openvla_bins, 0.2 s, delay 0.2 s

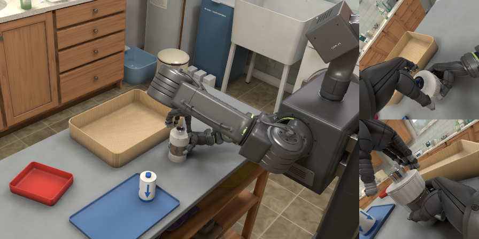R -6 104 1543, -65 59 -48, -76 -44 49, 57, tips 13 5 104, 17 74 105, 3 75 105, -11 76 102, -24 73 91. L 6 36 1506, -2 89 46, 58 39 -72, 81, tips 13 10 103, 18 -88 105, 3 -90 105, -11 -90 102, -23 -85 87. Base. Camera 1800, 11 -82 -56

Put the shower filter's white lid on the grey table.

128 128 128 128 128 128 133 128 128 128 128 128 128 128 128 128 128 128 128 128 128 128 129 128 128 121 186 169 255 128 128 128 128 128 128 128 128 128 128 128 128 128 128 128 128 128 128
